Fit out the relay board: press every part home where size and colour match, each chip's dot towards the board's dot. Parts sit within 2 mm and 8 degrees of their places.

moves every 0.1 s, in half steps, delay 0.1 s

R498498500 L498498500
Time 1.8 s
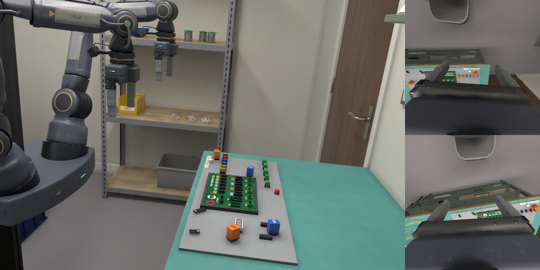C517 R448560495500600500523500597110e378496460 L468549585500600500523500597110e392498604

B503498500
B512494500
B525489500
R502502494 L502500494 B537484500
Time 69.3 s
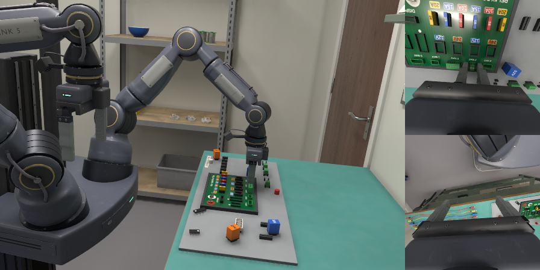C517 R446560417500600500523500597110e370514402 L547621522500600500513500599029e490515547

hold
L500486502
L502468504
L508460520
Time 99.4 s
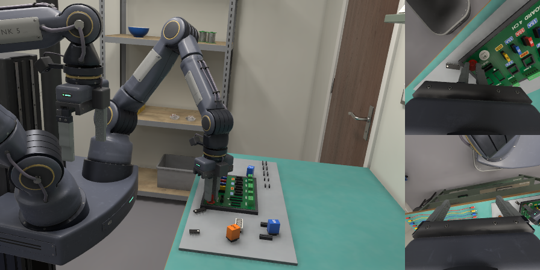C517 R446560417500600500523500597110e370514402 L514620489500600500579500561014e483509538

hold
L500498502500500500500
L500496498500502500500
L506484488500510500500
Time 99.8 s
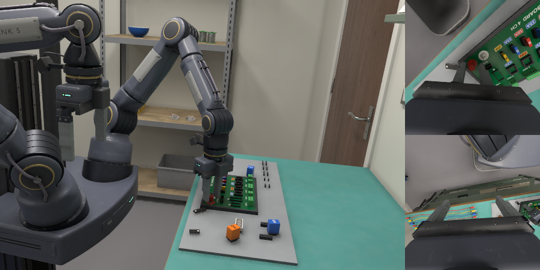C517 R446560417500600500523500597110e370514402 L514620489500600500580500561030e483509538

L514470474500520500500
L526468454500536500500
L535476436500548500500
L541486426500556500500
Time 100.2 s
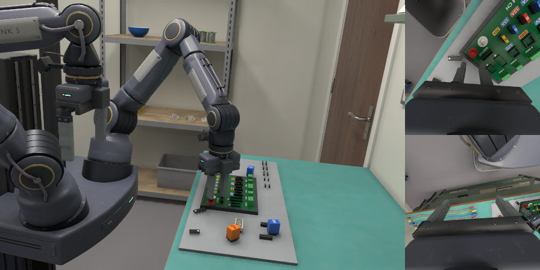C517 R446560417500600500523500597110e370514402 L519615480500600500592500540030e486511535

L543496426500558500500
L543504424500558500500
L539510430498554500500
L531514446498542498500
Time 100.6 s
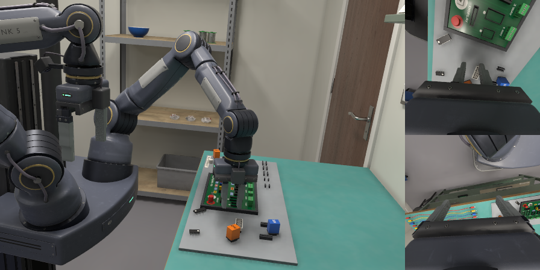C517 R446560417500600500523500597110e370514402 L529615464499600500600501500030e495521525

L520516466500528498500
L510512482500514498500
hold
hold
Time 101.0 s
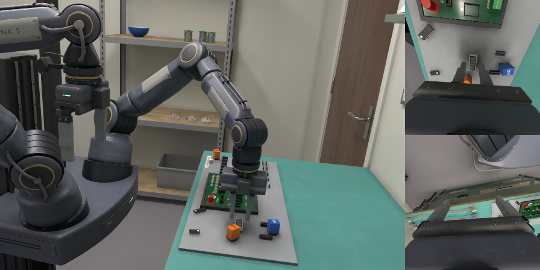C517 R446560417500600500523500597110e370514402 L532618459500600501599500487030e498525521

hold
hold
L498510502
L498520502
L500524502
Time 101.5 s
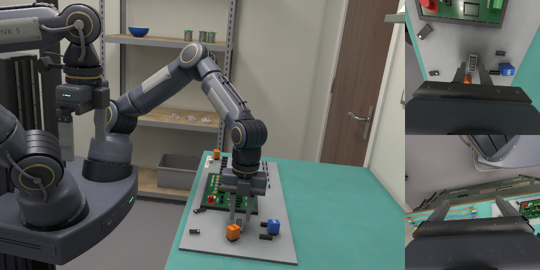C517 R446560417500600500523500597110e370514402 L532619459500600500599500487030e498525521

L500518502
hold
L498502502
hold
